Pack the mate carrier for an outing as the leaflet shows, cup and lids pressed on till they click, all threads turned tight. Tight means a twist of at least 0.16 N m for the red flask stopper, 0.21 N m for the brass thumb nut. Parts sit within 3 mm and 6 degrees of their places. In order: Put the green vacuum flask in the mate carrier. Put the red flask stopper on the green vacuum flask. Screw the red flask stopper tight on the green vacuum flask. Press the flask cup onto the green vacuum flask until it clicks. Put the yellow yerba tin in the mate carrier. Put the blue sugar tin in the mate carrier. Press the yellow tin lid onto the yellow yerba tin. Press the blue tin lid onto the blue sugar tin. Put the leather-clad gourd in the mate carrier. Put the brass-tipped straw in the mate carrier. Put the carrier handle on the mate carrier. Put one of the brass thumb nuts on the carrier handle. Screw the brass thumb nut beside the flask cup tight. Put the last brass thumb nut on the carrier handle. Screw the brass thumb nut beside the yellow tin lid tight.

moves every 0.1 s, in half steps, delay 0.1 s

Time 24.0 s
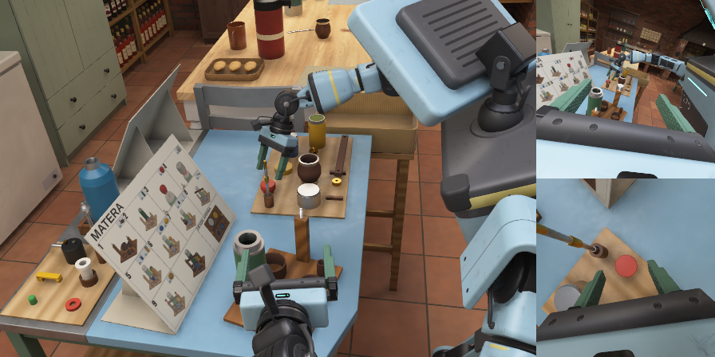C535 R484713562467590470433500574072e576645570 L499636392504507600600496496110e547686316

hold
R500502500504500495500
R498506499509500492500
R497512498513500487500
R497516498518500481500
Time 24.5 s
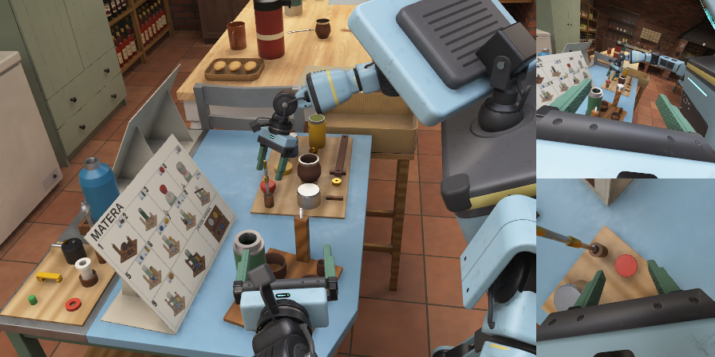C535 R484714561470592473433500574072e574645569 L499636392504507600600496496110e547686316

R498518496523500475500
R498520496525500472500
R498524496524500473500
R498528496520500478500
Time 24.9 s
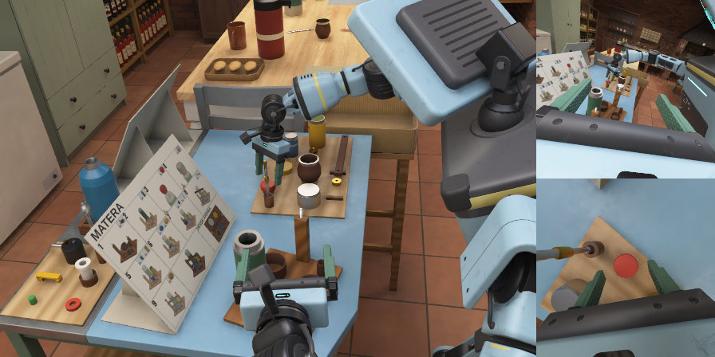C535 R483718561487599488433500574072e564643563 L499636392504507600600496496110e547686316

R498530499515500484500
R498526499509500492500
R500514500
hold
